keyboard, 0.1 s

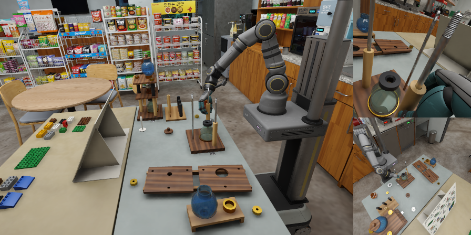R 140 481 983, 21 91 -35, -87 1 -49, 15, tips 13 24 104, 18 51 105, 3 52 105. Base. Camera 615, -2 46 89, 100 5 0

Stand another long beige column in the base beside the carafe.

> f7 x14
